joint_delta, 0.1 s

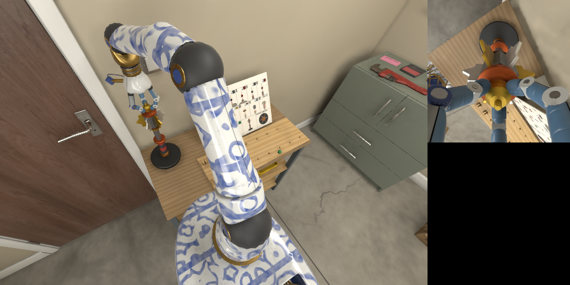R joints 5 36 23 71 -14 75 79, 594 88 365, 0 0 -100, 49 -87 0, 22, tips 0 -19 146, 16 9 145, -17 10 146. Torso joints 594. Base. Head -29 54. Camera 4 116 868, 51 -28 -81, -48 -88 0

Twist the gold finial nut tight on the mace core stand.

R501498501503500499498497t501527484i466487476m528472473 B500500500 E500500
